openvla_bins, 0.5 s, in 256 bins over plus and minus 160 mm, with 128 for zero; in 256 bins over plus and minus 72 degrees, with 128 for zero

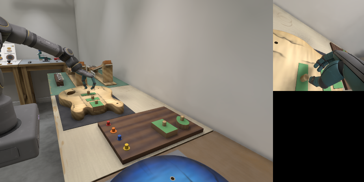R -282 -23 920, 0 94 33, 100 2 -7, 23, tips 12 22 105, 20 58 105, 5 57 105. Base. Camera 368, 2 -95 -32

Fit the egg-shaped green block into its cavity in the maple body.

208 135 81 127 129 128 120 128 127 128 128 129 128 128 129 128 128 128 128
